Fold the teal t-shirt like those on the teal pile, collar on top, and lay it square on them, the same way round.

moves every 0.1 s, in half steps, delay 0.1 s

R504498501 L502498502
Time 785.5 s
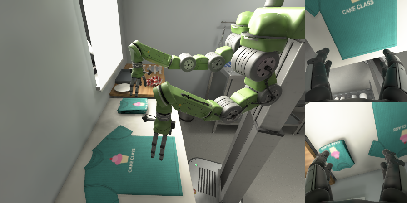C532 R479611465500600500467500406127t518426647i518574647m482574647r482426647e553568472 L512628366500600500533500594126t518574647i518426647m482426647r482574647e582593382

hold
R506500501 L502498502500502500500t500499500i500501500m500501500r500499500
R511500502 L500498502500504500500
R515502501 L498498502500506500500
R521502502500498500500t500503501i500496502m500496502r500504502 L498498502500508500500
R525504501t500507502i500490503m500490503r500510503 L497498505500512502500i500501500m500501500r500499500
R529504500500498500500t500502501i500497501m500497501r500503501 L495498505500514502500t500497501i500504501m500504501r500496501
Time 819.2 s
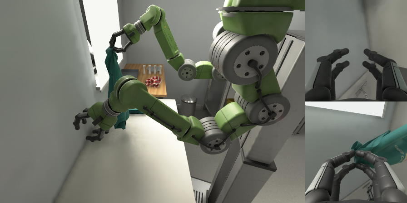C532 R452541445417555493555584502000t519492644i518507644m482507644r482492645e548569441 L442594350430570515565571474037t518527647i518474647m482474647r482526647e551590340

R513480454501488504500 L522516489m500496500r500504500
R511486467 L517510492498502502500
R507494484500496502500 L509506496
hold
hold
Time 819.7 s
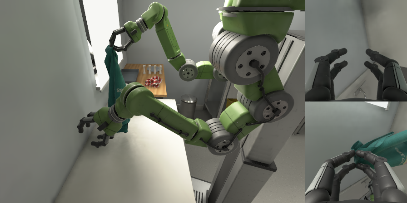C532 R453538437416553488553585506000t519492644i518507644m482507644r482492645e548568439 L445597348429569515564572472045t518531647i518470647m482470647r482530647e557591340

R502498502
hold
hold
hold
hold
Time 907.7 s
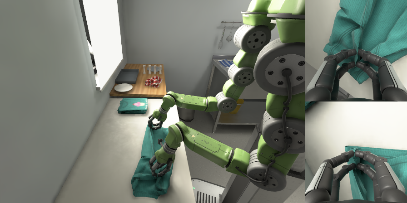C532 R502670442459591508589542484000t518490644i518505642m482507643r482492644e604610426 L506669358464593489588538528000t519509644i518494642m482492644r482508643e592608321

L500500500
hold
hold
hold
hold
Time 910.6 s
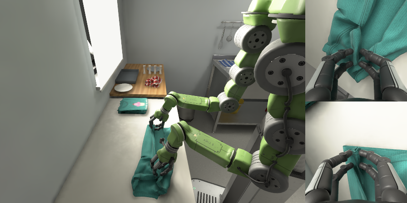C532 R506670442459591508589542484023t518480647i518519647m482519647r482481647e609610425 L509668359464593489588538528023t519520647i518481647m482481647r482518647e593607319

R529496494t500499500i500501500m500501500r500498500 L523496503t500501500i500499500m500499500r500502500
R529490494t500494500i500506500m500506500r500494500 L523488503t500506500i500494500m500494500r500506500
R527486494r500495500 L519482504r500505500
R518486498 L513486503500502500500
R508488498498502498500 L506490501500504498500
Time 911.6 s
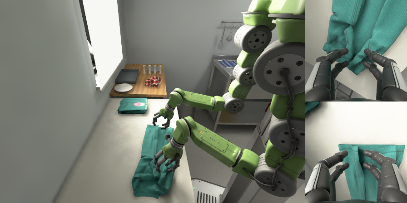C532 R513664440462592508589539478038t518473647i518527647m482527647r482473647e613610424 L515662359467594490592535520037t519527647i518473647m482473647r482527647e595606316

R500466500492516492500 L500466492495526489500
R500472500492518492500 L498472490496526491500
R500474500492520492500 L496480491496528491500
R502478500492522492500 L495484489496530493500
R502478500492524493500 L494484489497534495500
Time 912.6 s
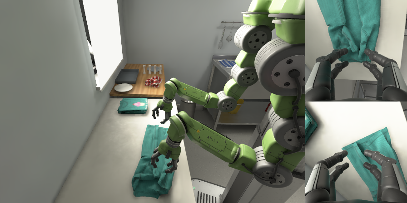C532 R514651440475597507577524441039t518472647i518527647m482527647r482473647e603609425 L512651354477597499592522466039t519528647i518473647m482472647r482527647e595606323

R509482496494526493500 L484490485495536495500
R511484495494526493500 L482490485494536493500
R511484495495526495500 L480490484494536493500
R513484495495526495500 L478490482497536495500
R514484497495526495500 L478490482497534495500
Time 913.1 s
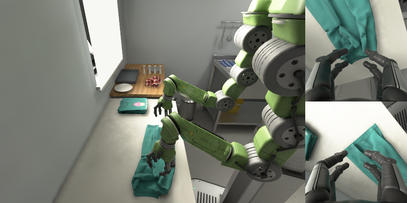C532 R516646439482598508561517422039t518472647i518527647m482527647r482473647e600608426 L507648350483598502575515435039t519528647i518473647m482472647r482527647e588607328

R515486495494526493500 L476492483495534495500
R515486495495526495500 L474492483495536495500
R517486494495526495500 L471492482495536495500
R519488494495526495500 L471492480497536495500
R519488494494524493500 L469492480497536495500
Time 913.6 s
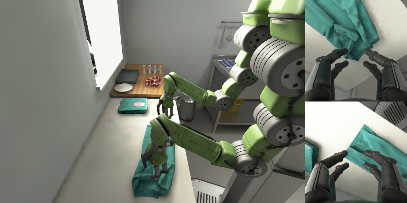C532 R519643438488599507543512411039t518472647i518527647m482527647r482473647e599607426 L500647346488599503554510416039t519528647i518473647m482472647r482527647e580608331

R519490494494526493500 L467494481495536495500
R519492494495526495500 L467494481495534495500
R519492492495526495500 L465494479495534495500
R521494493495526495500 L462494477497536495500
R523494493495526495500 L462496477497536495500
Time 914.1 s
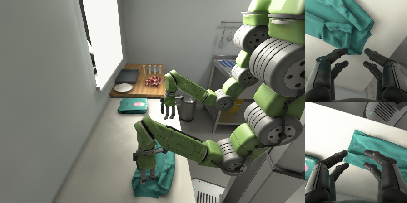C532 R525641436494600504520505402039t518472647i518527647m482527647r482473647e600606426 L491645340494600503522504403039t519528647i518473647m482472647r482527647e566607333

R523496493495524495500 L462496477495534495500
R521496493497522495500 L465496479495530497500
R517498494497518495500e506486499 L470496484497526497500e475498499
R515500495497516495500 L477498487498520498500e467500499
R512498497497510497500 L484498491498514498500
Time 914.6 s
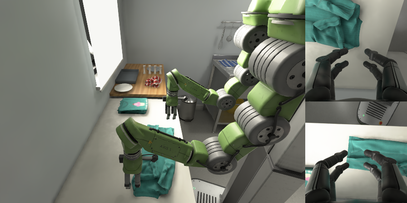C532 R529640434498600501502502400039t518472647i518527647m482527647r482473647e602605425 L482645336499600501497501400039t519528647i518473647m482472647r482527647e556606332

R508500498498506498500 L490498494498508498500
L495498497498504500500
L500498500
hold
hold
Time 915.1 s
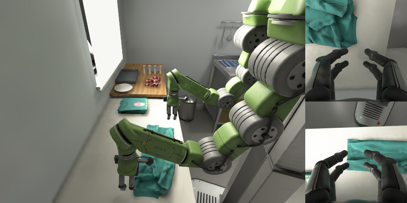C532 R530640433500600500496500400039t518472647i518527647m482527647r482473647e602604425 L479645334500600500489500401039t519528647i518473647m482472647r482527647e553606332

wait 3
L504498501
hold
hold
L502498500
hold
L502498502
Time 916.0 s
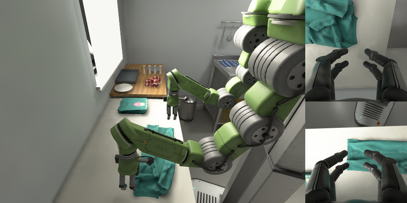C532 R530640433500600500497500400039t518472647i518527647m482527647r482473647e602604425 L480645334500600500490500401039t519528647i518473647m482472647r482527647e553606332

L499498506 B498502500
L499498513 B497504500
R504498499 L497498515 B495507501
L496500519 B494508501
L493500524 B492510501
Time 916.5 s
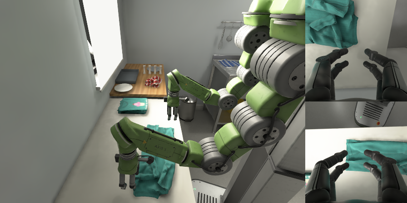C532 R531640431500600500497500400039t518472647i518527647m482527647r482473647e603604424 L479645335500600499490499401039t519528647i518473647m482472647r482527647e553605331

L492500528502502500500 B491511501
L490498531 B490512501
L489498533 B490512501
L491498533 B491513501
L491498533 B491512502
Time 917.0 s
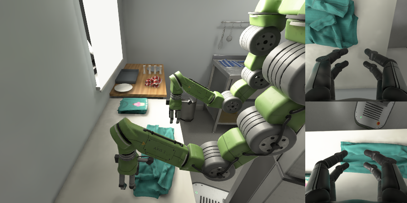C532 R534640423500600500497500400039t518472647i518527647m482527647r482473647e605604415 L479645335500600500489500401039t519528647i518473647m482472647r482527647e552604325

L490498531 B491511501
L492498528 B492510501
L495496524 B493509501
L496498519 B494507501
L499500513 B496505500
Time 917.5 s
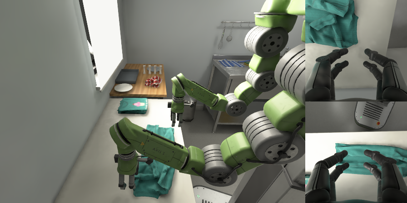C532 R535640417500600500497500400039t518472647i518527647m482527647r482473647e607604410 L479645335500600500490500401039t519528647i518473647m482472647r482527647e552603322

L502498508
L501498504
hold
hold
hold
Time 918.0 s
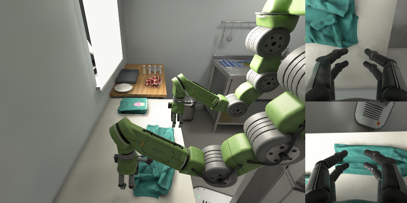C532 R535640416500600500497500400039t518472647i518527647m482527647r482473647e607604409 L479645335500600500490500401039t519528647i518473647m482472647r482527647e552603321

hold
hold
hold
hold
hold
R502504500 L502504500
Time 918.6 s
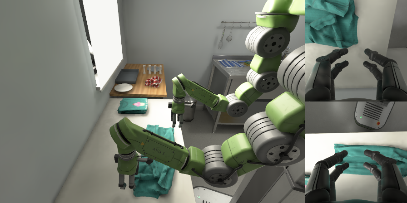C532 R536640416500600500497500400039t518472647i518527647m482527647r482473647e607604409 L479645335500600500490500401039t519528647i518473647m482472647r482527647e552603321

R502516500e498518500 L502516500e498518500
R502534500e498536500 L502532500e498534500
R502546500e500546500 L502546500e500546500
R502548500e500546500 L502548502e500544500
R502542502e500544500 L502542502e500544500
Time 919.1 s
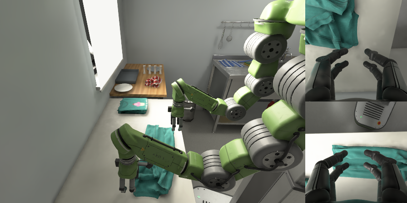C532 R536648416500600500497500400039t518472647i518527647m482527647r482473647e607610409 L479653335500600500490500401039t519528647i518473647m482472647r482527647e552609321

R502528502e498532500 L502526500e498534500
hold
hold
hold
hold
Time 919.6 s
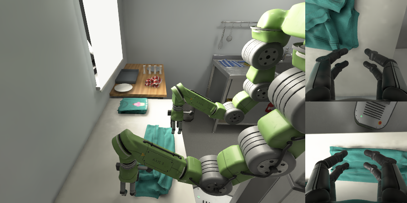C532 R536653416500600500497500400039t518472647i518527647m482527647r482473647e608617409 L479657335500600500490500401039t519528647i518473647m482472647r482527647e552615321

hold
R501500496 L501502506
R500500490500502500500 L501504512500502500500
R498498480 L499506523500506500500
R498500470500504500500e495494497 L495508532500508500500
R495500460500504500500e497492497 L494514540500510500500
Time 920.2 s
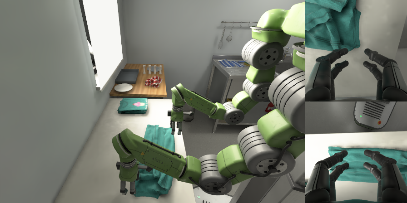C532 R535653414500600500497500400039t518472647i518527647m482527647r482473647e607617408 L479658337500600500488500401039t519528647i518473647m482472647r482527647e551615321

R496502454500506500500t500501500i500499500m500499500r500501500e495494495 L495518544500512500500
R493500450500506502500e493496495 L495520542500514502500
R493500450498506502500r500502500e491494496 L495520536500514502500
R493500448498506500500r500501500e489492494 L496520528500514502500
R495502450498506500500t500501500i500499500m500499500r500501500e489494494 L498522521500512500500
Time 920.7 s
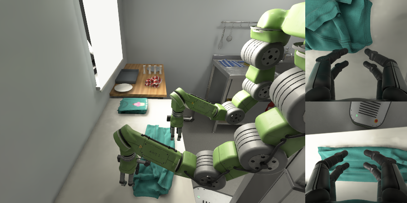C532 R533653402500600500492500400038t518473647i518527647m482526647r482474647e606615407 L477663348500600500477500403039t519528647i518473647m482472647r482527647e549615325

R495502450500506500500e488496492 L501520512500510500500
R493500450500506500500r500501500e486498491 L503522503
R493498450498506500500r500500499 L502522502500502502500
R493500450498506502500r500500499 L502524500
R495500456498506502500r500499500 L502522500
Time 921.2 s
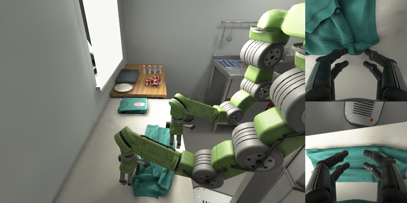C532 R531654390501600500486500401036t518474647i518526647m482526647r482475647e603614405 L476669350500600500471500404039t519528647i518473647m482472647r482527647e549615326

R496500464i500499500m500499500r500500501 L502518500
R499500476500504500500t500501500 L500512500
R499500484 L502508500
hold
hold
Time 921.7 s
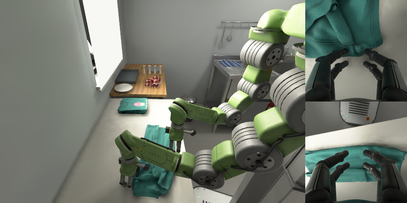C532 R530654381500600501482501402034t518475647i518525647m482525647r482475647e600615403 L476673351500600500470500404039t519528647i518473646m482472647r482527647e549615326

hold
L502504498t500497499i500503500m500504499r500496499
L501504494t500489497i500513497m500515496r500486496
R502498500 L502504491t500479493i500528490m500529489r500472489
L502504491t500471487i500539480m500539480r500461480
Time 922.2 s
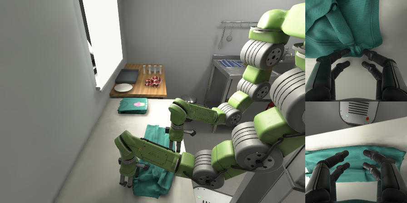C532 R530654381500600500482500402034t518475647i518525647m482525647r482475647e600615403 L476673350500600500471500404026t519521645i518479645m482481645r482520645e549615326

L500502492t500475488i500534482m500533482r500467482
L500498492t500483493i500523489m500521490r500478490
L501498494t500484493i500521490m500520491r500481491
L501498494t500482492i500524488m500522488r500478489
L499500494t500480490i500526485m500525485r500475486
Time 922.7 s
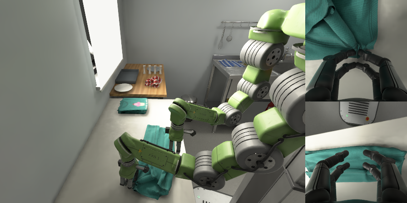C532 R530654381500600500482500402034t518475647i518525647m482525647r482475647e600615403 L475674348500600500471500404001t519510643i518493641m482495641r482505641e549615325

L499500494t500479489i500527484m500526484r500474485
L501500494t500478488i500529482m500528483r500473483
L500500492t500477488i500530482m500529482r500472482
L500500492t500477487m500529481
L501500494i500531481
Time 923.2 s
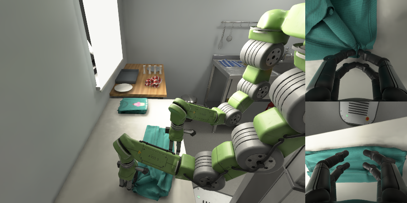C532 R530654381500600500482500402034t518475647i518525647m482525647r482475647e600615403 L475674346500600500471500404000t519509644i518493642m482495642r482505642e549615325

L501500496t500476486m500529480r500471481
hold
hold
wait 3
R502500498 L502500500504500499500
R501500496 L502498500508500498500
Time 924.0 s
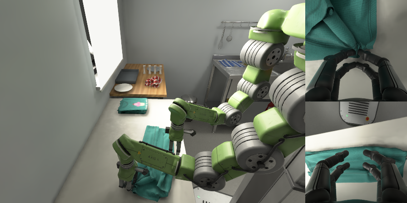C532 R530654381500600500482500402034t518475647i518525647m482525647r482475647e600615403 L475674346500600500470500404000t519509644i518493642m482495642r482505642e549615324

R500500490 L502496498516500499500
R499498484500502500500 L501496496522500497500
R497498478498504500500 L501494494528500496500m500530480
R496500472498504500500 L501492496532500495500i500532480
R497502466500504500500 L501492496534500495500
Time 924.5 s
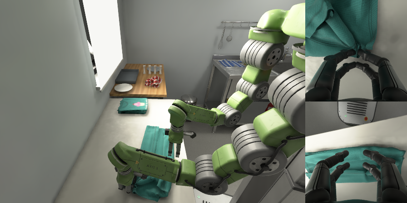C532 R529654376500600500480500402034t518475647i518525647m482525647r482475647e598615402 L475673345503598520471521407000t519509644i518493643m482495642r482505642e549616320

R496502462500504500500 L501492496534500495500
R496502462500504500500 L501492496534500495500i500532479r500470480
R493502460500504500500 L501494496536500494500
R495504460500504500500 L501494496536500496500
R495506458498506500500 L501492496534500497500
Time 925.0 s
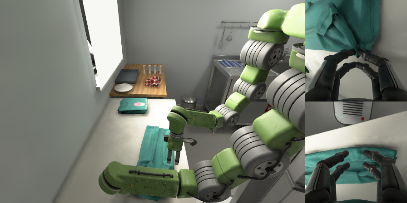C532 R527655367500600501477501403034t518475647i518525647m482525647r482475647e594615398 L475671345508588546472547416000t519509644i518493643m482495642r482505642e547615316

R495506456 L501492496530500496500
R495506456498504502500 L502494498526500496500
R494508454498506502500 L502496500520500498500
R494512454500508500500 L502496500512500497500
R494516452500506500500 L502496500506500499500
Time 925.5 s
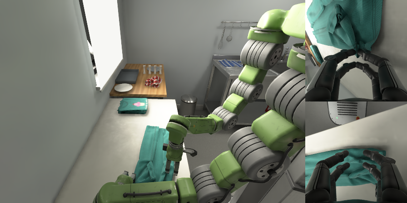C532 R525657355500600500472500404034t518475647i518525647m482525647r482475647e590614394 L475670345510575565474565429000t519509644i518493643m482495642r482505642e545614311

R496520452498506500500
R496522452498506500500
R495522456498506500500
R494518462498504502500
R498514470498504502500
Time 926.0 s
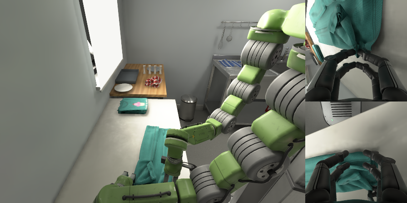C532 R523663343501600500467501406034t518475647i518525647m482525647r482475647e585613387 L474669345510574566475566430000t519509644i518493643m482495642r482505642e544614311

R500510480
R502506489
hold
hold
hold
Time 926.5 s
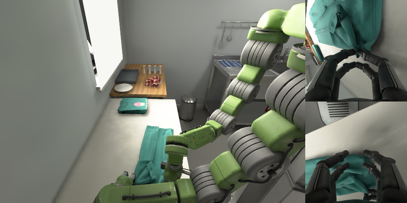C532 R522665339500600500466500406034t518475647i518525647m482525647r482475647e584612385 L474669345510574566475566430000t519509644i518493643m482495642r482505642e544614311

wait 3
R502498502
hold
hold
R502502502
R500506500
R500512500
R500516498
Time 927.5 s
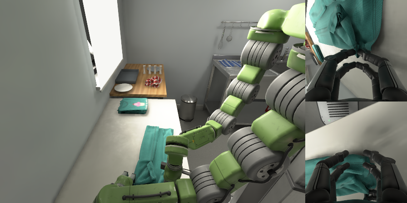C532 R522666339500600500466500406034t518475647i518525647m482525647r482475647e584612385 L474669345510574566475566430000t519509644i518493643m482495642r482505642e544614311

R502520498
R500520498
R502522498
R500520498
R500516498
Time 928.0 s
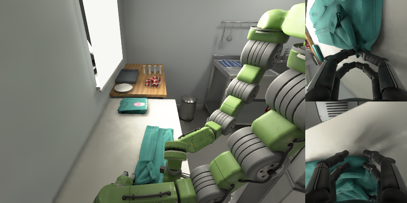C532 R522671338500600500466500406034t518475647i518525647m482525647r482475647e584612384 L474669345510574566475566430000t519509644i518493643m482495642r482505642e544614311

R500510500
R502504502m500501500r500500499
hold
hold
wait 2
Rr500500501
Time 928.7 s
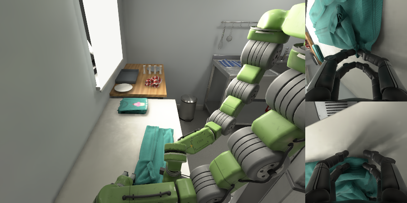C532 R521673338500600500466500406034t518475647i518525647m482525646r482475646e583613384 L474669345510574566475566430000t519509644i518493643m482495642r482505642e544614311

Rm500502501
hold
R502502502t500502500i500497500m500498500r500503500
R502502500t500504499i500494499m500495499r500505499
R502502498t500501500i500499500m500499500r500501500
R501502496t500504500i500497500m500496500r500504500
R501502496t500507498i500490497m500490497r500510497
R501502496t500500501i500500501m500501500r500500501
R501502496t500503501i500497501m500498501r500503501
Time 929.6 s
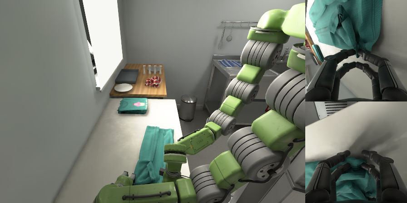C532 R521673337500600500466500406023t518481646i518519646m482520646r482479646e583612383 L474669345510574566475566430000t519509644i518493643m482495642r482505642e544614311

R499500494t500502501i500498501m500499502r500502501
R501502496t500505500i500495500m500494501r500507501
R501504496t500505500i500495500m500496501r500505500
R501504496t500505500i500495500m500496500r500505500
R501504496t500505500i500495500m500495500r500506500
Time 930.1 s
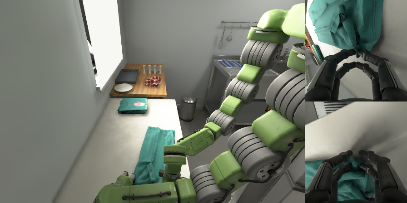C532 R520673335499600500466500406013t518485647i518514647m482515647r482483647e582611382 L474669345510574566475566430000t519509644i518493643m482495642r482505642e544614311

R503504495t500505500i500495500m500495500
Rt500505500i500495500m500495500r500506500
R504504501t500505500i500495500m500495500r500500499
Rt500505500i500495500m500494500r500500499
Rt500505500i500494500m500494500
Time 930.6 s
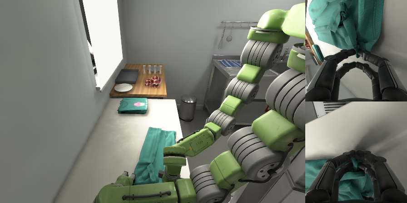C532 R520673334499600500466500406000t518493647i518507647m482511647r482485647e581611382 L474669345510574566475566430000t519509644i518493643m482495642r482505642e544614311

Rt500506499i500493499m500493499
Rt500506497i500491496m500491496r500508498
Rt500516491i500477487m500477488r500523491
Rt500526484i500464475m500465477r500536480
Rt500531479i500458467m500461471r500541473
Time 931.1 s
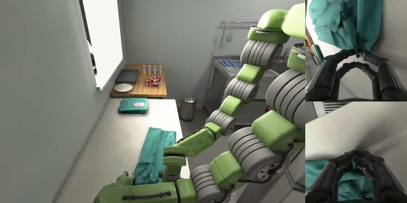C532 R520673334499600500466500406000t518495647i518506648m482505646r482485646e581611382 L474669345510574566475566430000t519509644i518493643m482495642r482505642e544614311

Rr500540474
hold
Rt500529480 L502498502
R503500503 L502496502
R503496503 L503492503
R505490505 L503490503
R505484505 L503486505500500498500
R504478507500498500500 L503482505
